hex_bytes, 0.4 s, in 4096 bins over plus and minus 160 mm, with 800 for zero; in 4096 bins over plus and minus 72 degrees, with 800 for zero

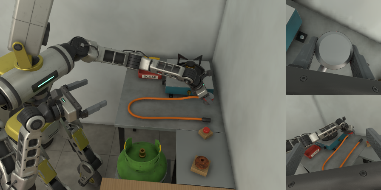R -161 587 637, 77 7 64, 63 10 -77, 110. L 359 933 980, 61 79 9, 15 0 -99, 55. Base. Camera 1017, 1 68 73, 100 -1 0

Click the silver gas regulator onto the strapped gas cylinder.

80080080080080080000061B9FC535708805941971800800800
